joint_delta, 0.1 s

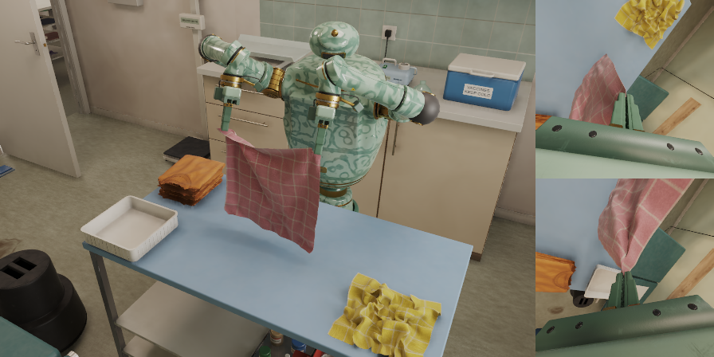R joints 139 28 -106 86 -105 100 -108, 563 -144 396, 38 1 -92, 68 67 29, 2. L joints 121 31 -80 86 -134 125 121, 566 165 395, 36 0 -93, 87 35 34, 2. Torso joints 300. Base. Camera 1613 611 1001, -74 -43 -52, -49 87 -2

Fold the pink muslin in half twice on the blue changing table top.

R500501500501500500501499 L500500500500500499500501
